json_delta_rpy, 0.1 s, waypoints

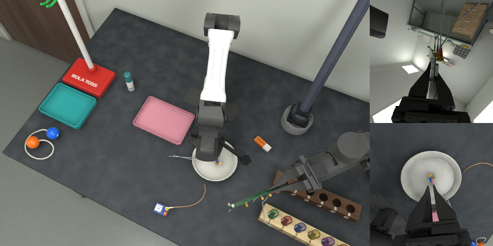R 259 -195 52, 3 -1 -100, 100 -3 3, 10. L 359 -25 267, 74 -64 -20, 62 77 -17, 4. Camera 625 -123 1048, -39 -20 -90, -44 90 -1

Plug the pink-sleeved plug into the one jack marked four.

{"right": {"position": {"x": -0.4, "y": -1.1, "z": -1.7}, "grip": 0.14}, "left": {"position": {"x": -1.1, "y": 0.6, "z": -3.3}, "grip": 0.00}}
